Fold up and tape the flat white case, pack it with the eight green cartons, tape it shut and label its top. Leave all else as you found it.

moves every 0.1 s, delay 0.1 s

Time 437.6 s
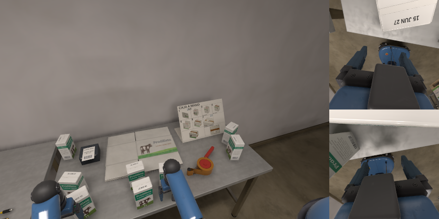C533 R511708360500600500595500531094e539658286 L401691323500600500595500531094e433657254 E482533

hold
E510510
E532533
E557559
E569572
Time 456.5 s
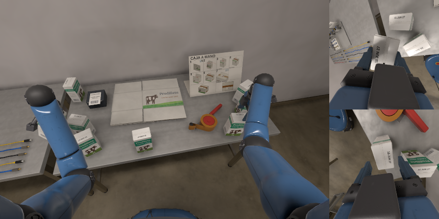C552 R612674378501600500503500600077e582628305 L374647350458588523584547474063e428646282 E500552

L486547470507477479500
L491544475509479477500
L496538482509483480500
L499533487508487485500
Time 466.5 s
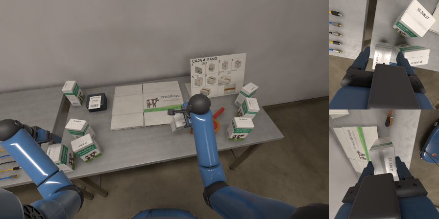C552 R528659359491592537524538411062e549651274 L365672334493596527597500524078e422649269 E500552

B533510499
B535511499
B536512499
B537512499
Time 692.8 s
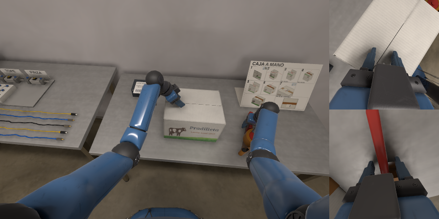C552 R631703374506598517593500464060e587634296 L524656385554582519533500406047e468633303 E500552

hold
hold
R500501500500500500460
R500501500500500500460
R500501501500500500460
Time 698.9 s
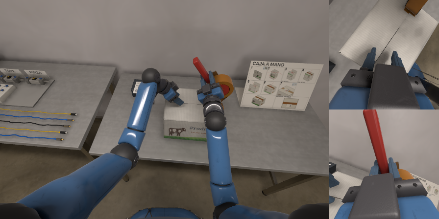C552 R548613388500486599580440491027e555656258 L521648382557579521534501406046e466635301 E500552

R456512504499500492500 L468448473506498489500
R456512505499500492500 L467449472506498489500
R456512505498499493500 L468450471507498490500
R456511505498499493500 L468449470508497490500
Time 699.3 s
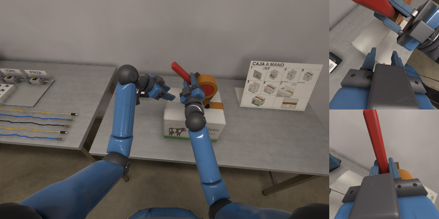C552 R529617390498487599570429492026e551655262 L508626372568567530538503407046e458640296 E500552

R457511504499500493500 L468449470508497490500
R457511504499500493500 L468451470508497491500
R456511504499499493500 L471456473507497493500
R457511504499500494500 L477464478506498495500
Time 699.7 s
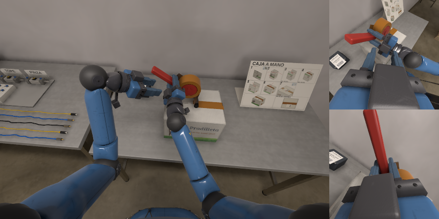C552 R509621392496489599559420494026e545653266 L494604359574553541543509410046e449642294 E500552

R457511504499500494500 L487479486504499497500
R457510504499499494500 L495492495
R458510504499499494500
R458510504499500494500
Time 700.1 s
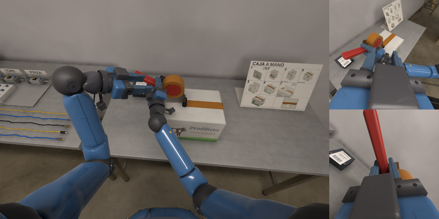C552 R490626394495491599548413495026e537650272 L487594352575546546546513412046e445641296 E500552

R458510504499500494500
R458510503499499494500
R463509502499500495500
R469507502499500496500
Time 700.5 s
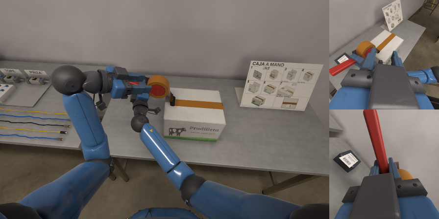C552 R472631396494493600537407496026e527645277 L487594352576546546546513412046e445641296 E500552

R475510502499500496500
R479512502500499496500
R486516501499500496500
R493519501499500495500
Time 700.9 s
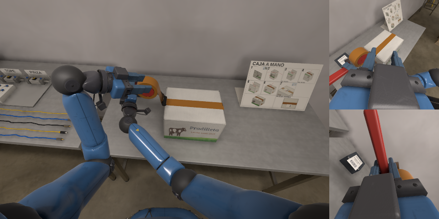C552 R460635397493495600530405497026e520640281 L487594352576546546546513412046e445641296 E500552

R498516500
R503513499500500497500
R504512499
R504513499500500500500
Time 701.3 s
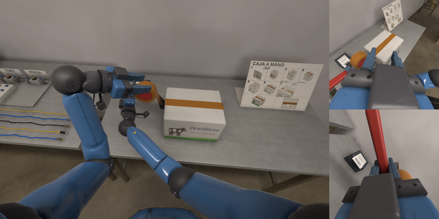C552 R458643397493496600526403498026e519639281 L487594352576546546546512412046e445641295 E500552

R505514499
R505514500500501500500
R506510500501501501500
R508503499501501504500
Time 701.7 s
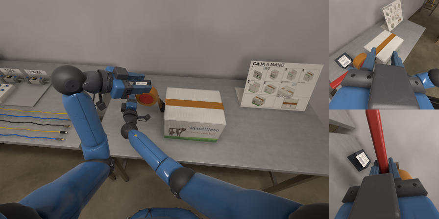C552 R459649397493496600529404498026e519639282 L487594352576546546546512412046e445641295 E500552

R513493499501501508500
R517482499501501512500
R519477498501501513500
R519476498502500513500
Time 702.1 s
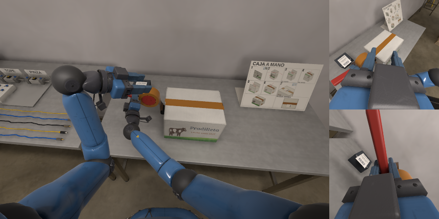C552 R463647396494493600543410496026e522641280 L487594352576546546546512412046e445641295 E500552

R520477499502501514500 L501499499
R521478499502501514500
R521480498502500514500
R521481497502500513500
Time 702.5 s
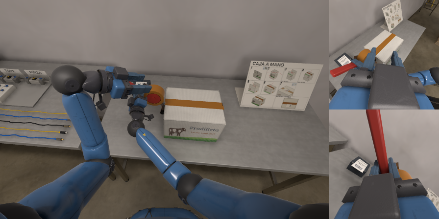C552 R471638396496490599563423495026e526645277 L487594352576546546546512412046e445641295 E500552

R517484497502501510500
R512488499501501506500
R507493500501501502500
hold
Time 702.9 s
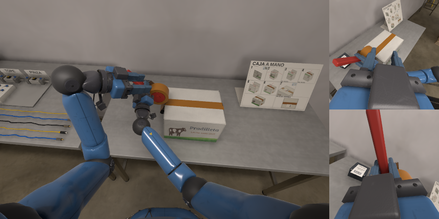C552 R478632395498488599577436493026e530647275 L487594352576546546546512412046e445641296 E500552

R501499499500500498500
R501499499
hold
hold
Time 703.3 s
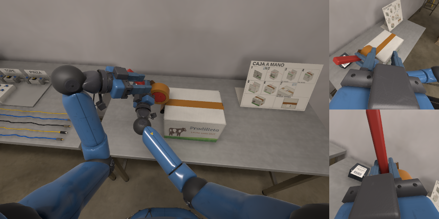C552 R478631395498487599578437493026e530647275 L487594352576546546546512412046e445641295 E500552

hold
L501499498
hold
L501499498
hold
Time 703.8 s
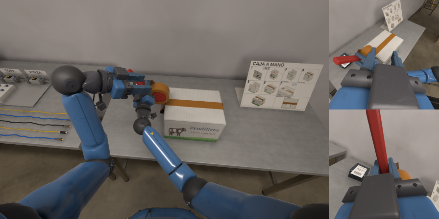C552 R478631395498487599578437493026e530647275 L487593352576546546546512412046e445641295 E500552

hold
hold
R494499500
R486497501
R481490501501500500500
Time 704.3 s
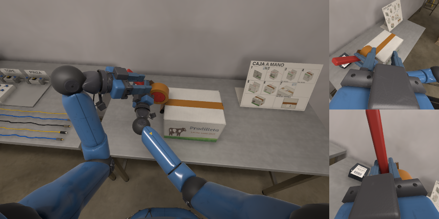C552 R477631395499487599577437493026e529647276 L487593352576546546546512412046e445641295 E500552

R482484500501500503500
R494478496502499510500
R510472492504499517500
R525471487507499525500
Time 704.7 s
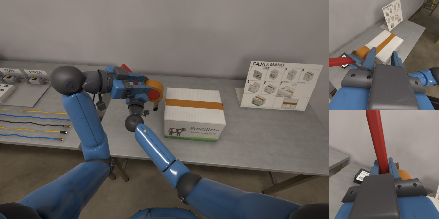C552 R473624394500485599584446492026e526644278 L487593352576546546546512412046e445641295 E500552

R536471483508499530500
R543474480508500529500
R546474479508502525500
R547475478507504520500
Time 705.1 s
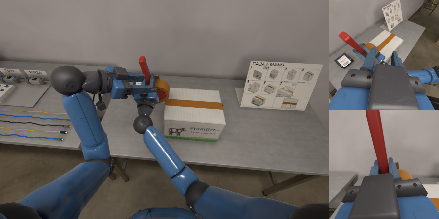C552 R488612387508476597599487489026e532649272 L487593352576546546546512412046e445641295 E500552

R548477477505505515500
R550479476503506510500
R551481476502508506500
R552484477499509503500
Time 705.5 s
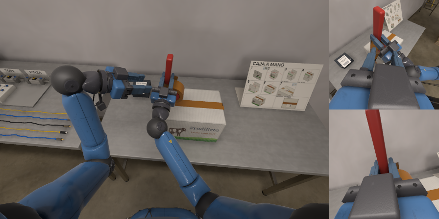C552 R510603377520473594598509482026e540653265 L487593352576546546546512412046e445641295 E500552

R553486478496510501500
R554489478494511498500
R554493479492512496500
R555498480489512496500
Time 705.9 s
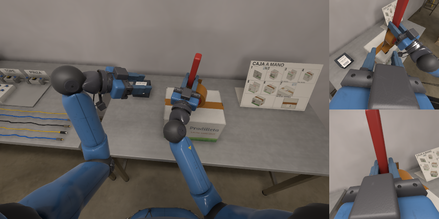C552 R533598367534480592594507467026e547655258 L487593352576546546546512412046e445641295 E500552

R555502480487512497500
R555508482485512497500
R555513484483512499500
R555519487482512501500
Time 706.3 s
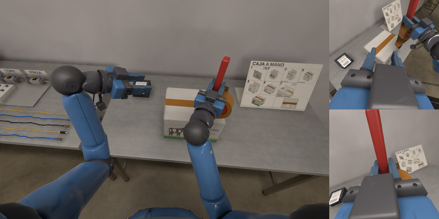C552 R557600359549497587587495451026e551656254 L487593352576546546546512412046e445641296 E500552

R553525490481512504500
R551530493482512507500
R549533495483512509500
R547537498483512511500
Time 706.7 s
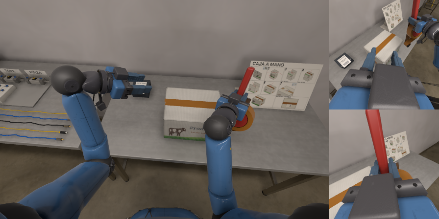C552 R580612355562523575578488439026e554656256 L487593352576546546546512412046e445641296 E500552

R544540500484513513500
R542541502485513514500
R541541503486512515500
R539542504487512515500
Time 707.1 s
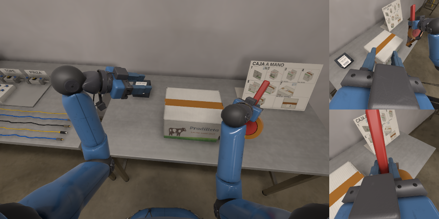C552 R599630355567550555568488427026e557655263 L487593352576546546546513412046e445641296 E500552

R538542505487511515500
R537542505487510515500
R536541506488509516500
R535541506489507516500
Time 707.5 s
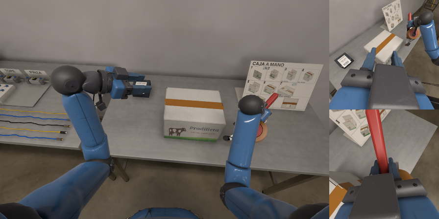C552 R616649358560573533558489419026e563651273 L487593352576546546546513412046e445641296 E500552

R534541507490506516500
R533541507490505516500
R532541507491504516500
R532541507493504516500
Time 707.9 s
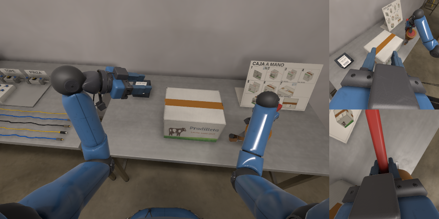C552 R632668361543589516553490416026e574646283 L487593352576546546546513412046e445641295 E500552

R532541508495504516500
R530540507497504515500
R526538505498504512500
R520536503499503509500
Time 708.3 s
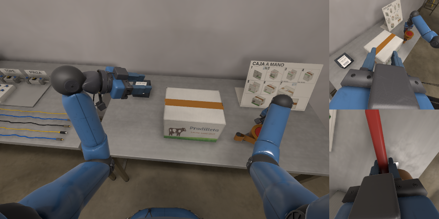C552 R645687364523597508548496412026e587637292 L487593352576546546546513412046e444641295 E500552

R513534502500502506500
R505528501500501503500
R501521500
R499513500
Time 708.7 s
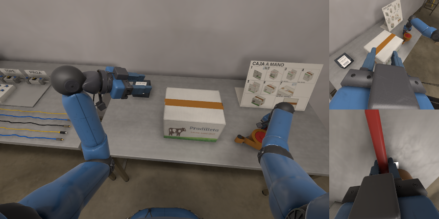C552 R650701365516598508545500411026e595629297 L487593352576546546546513412046e444641295 E500552

R499508500500500501529
R499504500
hold
hold
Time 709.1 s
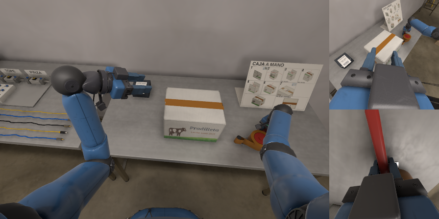C552 R651704366515599507545500411037e597626299 L487593352576546546546513412046e445641296 E500552

hold
hold
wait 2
R501493500 L491505502499498493500
R502483501 L480511504498496486500
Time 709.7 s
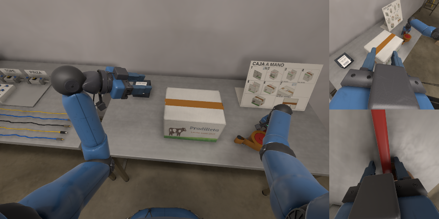C552 R651704366515599507545500411055e596627299 L487593352576546546546513412046e445641296 E500552

R503468501 L466519505496493478500
R503456501 L454524506495490471494
R502450501 L449527507495487466500
R502452501 L448527507495486465500
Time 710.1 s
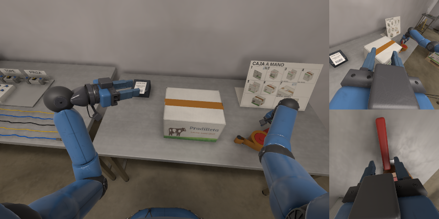C552 R652692366515599508546500411055e596628297 L473601354582524552555491417046e439650276 E500552

R502467500 L449527507495485466500
R501482500 L449528507495484466500
R500493500 L449528506496483466500
R500498501 L447528505496482467500
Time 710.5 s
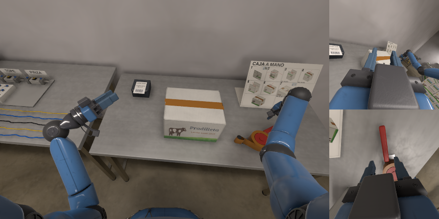C552 R652676366515599508545500411055e596627298 L451613357571488569558455432040e443656254 E500552

L446529504496482467500
L448529503497483468500
L459524503498486474500
L472517502498490483500
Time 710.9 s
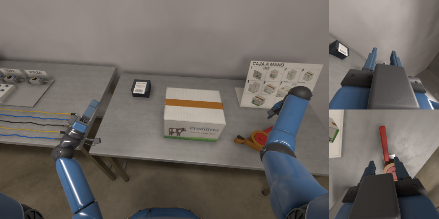C552 R652676366515599508545500411055e596627298 L427626359538464585543425449040e449657243 E500552

L486508501499495491500
L496501501
hold
hold
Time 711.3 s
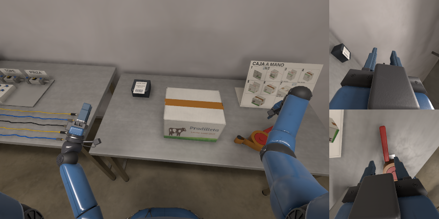C552 R652676366515599508545500411055e596627298 L419630359524460589534418454040e450657241 E500552

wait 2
R500499499
hold
R500499499
hold
L500500501
hold
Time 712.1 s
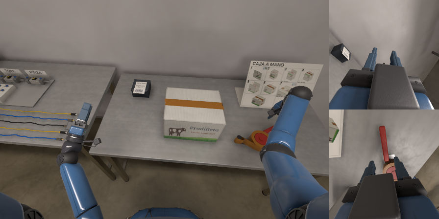C552 R652676366515599508545500411055e596627298 L420630359524460589534418454040e450657241 E500552

B501499496
B501498485
R501500500 B502497470
B504496456
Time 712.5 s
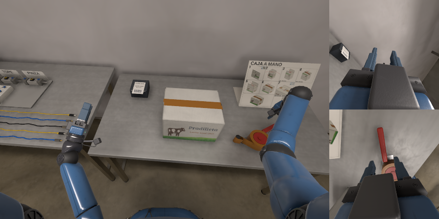C552 R653675366515599508545500411055e597627298 L420630360524460589534418454040e451657241 E500552

B505494444
L501499500 B505493436
B506493431
B506493431
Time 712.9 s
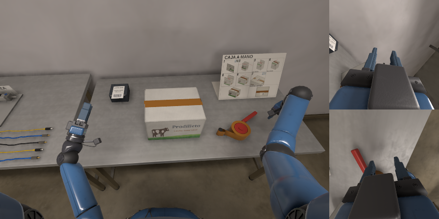C552 R653676366515599507545500411055e597627298 L420630360524461589534418454040e450657241 E500552

B505493434
B504494442
B504495452
B503496466
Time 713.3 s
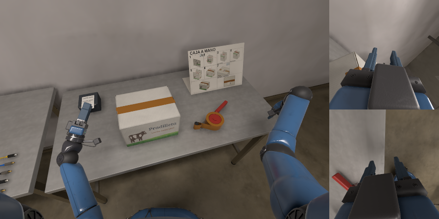C552 R652676366515599508545500411055e596627298 L419630360524460589535418454040e450657241 E500552

B502498481
hold
hold
hold
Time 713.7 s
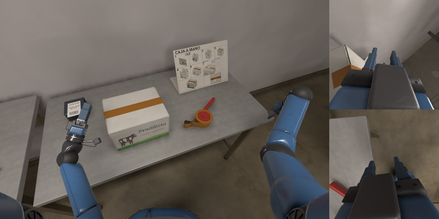C552 R652676366515599508546500411055e596627298 L419630360524460589535418454040e450657241 E500552

hold
hold
hold
hold
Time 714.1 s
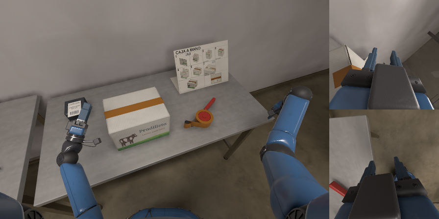C552 R653676366515599508545500411055e596627298 L420630360524460589534418454040e450657241 E500552

hold
R485497501501494500500 L489511504498497497500
R468494503501488501500 L478525508496494494500
R450492505502481501500 L466539512494490490500
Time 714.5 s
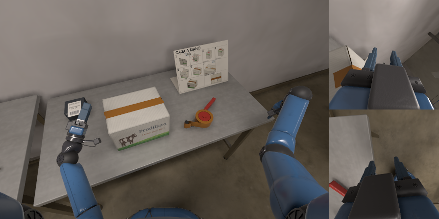C552 R650675366515599509549501413055e595628297 L418632360522461590534417456040e450657242 E500552

R437490506503476501500 L458550516492487487500
R430489506504474501500 L454555517490486486500
R430488505505473501500 L453555517489486486500
R431488504506472500500 L453555516489486486500
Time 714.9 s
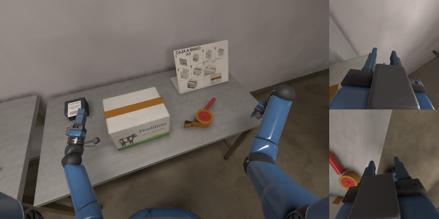C552 R625671369509598517574505433055e583638292 L401652367500470595525408471040e447657246 E500552

R431487503506472500500 L453556515489485486500
R430487502506473500500 L454555514488485486500
R429486502507473500500 L458552512487487487500
R429486500507472500500 L470537508490491491500
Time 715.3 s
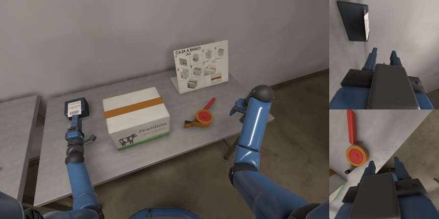C552 R595665370501596528595508470055e571645286 L381676374475488596509401490040e439655257 E500552

R430485499507472500500 L484520504495494495500
R430485497507472500500 L494508502
R430484496507472500500 L499502501499499499500
R430484494507472500500
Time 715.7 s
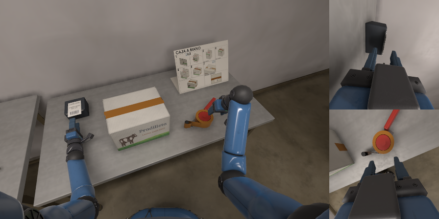C552 R564659370488592536599508512055e562648282 L372687376465499594500400499040e435654262 E500552

R430483493507472500500
R430482492507472500500
R431482492508472500500
R430481490508472501500
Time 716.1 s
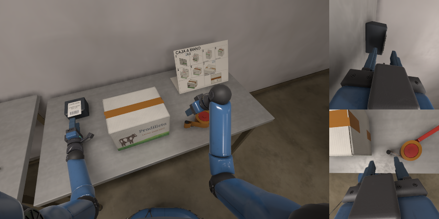C552 R534652367474589538585503552055e554649281 L372687376465500594500400500040e435654262 E500552

R431481488507473501500
R432481487507473500500
R432481487507473499500
R432480485507473499500
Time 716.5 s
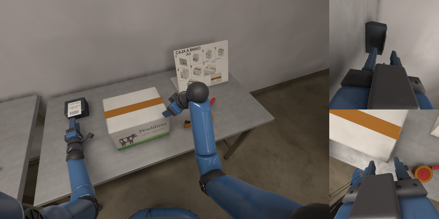C552 R504644362459585534558495582055e544646284 L372687376465500594500400500040e435654262 E500552

R435480485506474499500
R447484487504478499500
R463488490503485500500
R481493495502492500500
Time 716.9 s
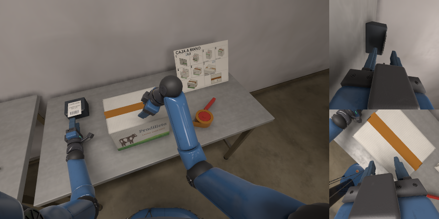C552 R477636356450584524523486596055e533641289 L372687376465500594500400500040e435654262 E500552

hold
R500499500
hold
hold
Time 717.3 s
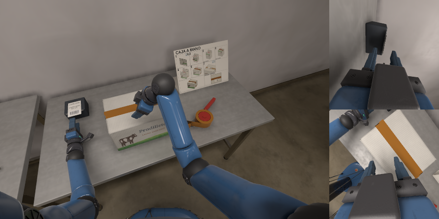C552 R472634354449583522516485597055e530640290 L372687376465500594500400500040e435654262 E500552

hold
hold
L499500499
hold
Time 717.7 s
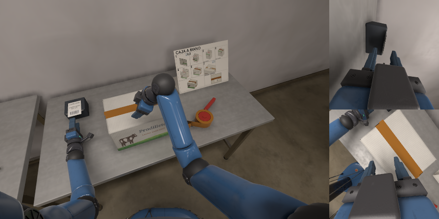C552 R472634354449583522516485597055e530640290 L372687376465500594500400500040e435654262 E500552

hold
R500500500
hold
L500499502
L498499506
L496500512
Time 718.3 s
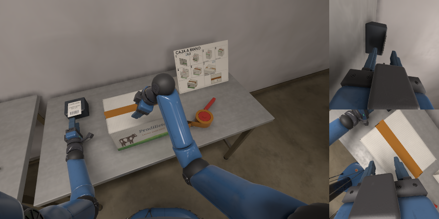C552 R472634354449583522516485597055e530640290 L372687377465500594500400500040e435654263 E500552

L494500518
L492499522
L491500522
L493500519
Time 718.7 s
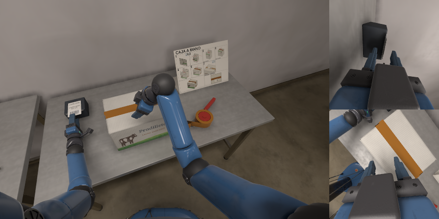C552 R472634354449583522516485597055e530640290 L369687385465499594500400499040e430651270 E500552

L495500514
L497499508
L499499503
hold
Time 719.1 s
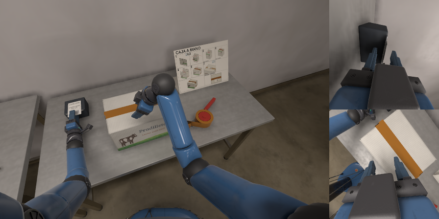C552 R472634354449583522516485597055e530640290 L367687390465500594500400500040e426647278 E500552

hold
L500500500500500500460
hold
hold
hold
